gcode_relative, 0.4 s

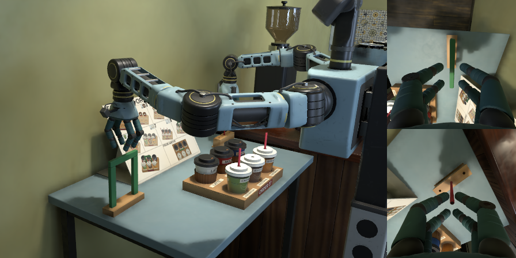R 575 -306 159, 0 0 -100, -57 -82 0, 9, tips 18 -11 130, 19 14 131, -19 10 131, -19 -9 131. L 554 390 207, 0 0 -100, 100 5 0, 28, tips 19 22 131, 19 -22 131, -19 -22 131, -19 22 131. Base. Camera -223 1230 612, 51 -81 -30, -84 -54 4

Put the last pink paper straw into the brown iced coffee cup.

T1 G91 G1 X-0.6 Y0.4 Z-0.6 A0.0 B0.0 C0.0 S14.6
T1 M100 (thumb) 0.0 -1.2 0.1
T1 M100 (middle) 0.0 2.3 -0.1
T1 M100 (ring) 0.0 -3.1 0.0
